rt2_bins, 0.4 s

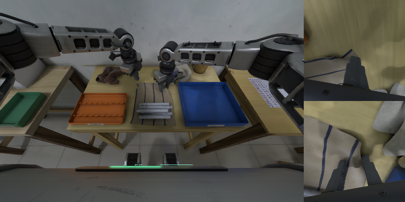R 484 -68 14, 0 0 -100, 52 -85 0, 33. L 526 82 50, 9 -11 -99, 90 -43 12, 0. Base. Head 0 56. Camera 111 0 441, 56 0 -83, 0 -100 0

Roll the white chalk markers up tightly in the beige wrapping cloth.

0 128 128 128 128 128 128 186 128 128 128 128 128 128 255 128 128 128 128 128
